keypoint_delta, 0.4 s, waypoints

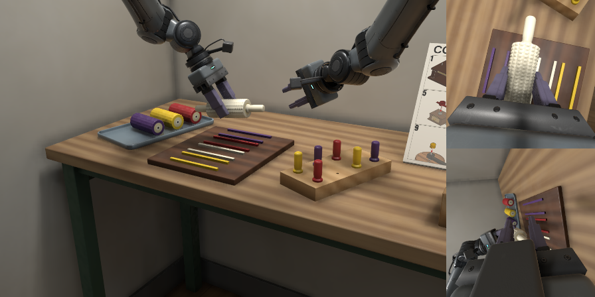R 160 305 1161, -47 47 75, 37 87 -32, 31. L 1 340 1199, 49 86 -15, -50 14 -86, 46. Base. Camera 459, -1 35 94, 100 3 0

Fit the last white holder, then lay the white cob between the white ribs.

R491485469525559484546541473 L484515460464506495461523475 B500500500
